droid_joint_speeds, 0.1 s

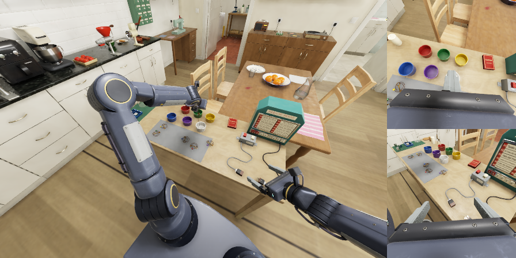R joints -4 15 -4 137 92 26 28, 394 -64 969, 43 68 -59, 86 -50 6, 110. L joints 40 21 36 101 109 -33 52, 571 374 1020, 62 19 -76, 30 -95 0, 0. Torso joints 504. Camera 37 46 1516, 55 38 -74, 57 -82 0

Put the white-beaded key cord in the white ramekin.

[0.00, 0.00, 0.00, 0.00, 0.00, 0.00, 0.00, 0.00, -0.12, 0.14, -0.01, -0.18, -0.03, -0.12, 0.00, 1.00, 0.000]
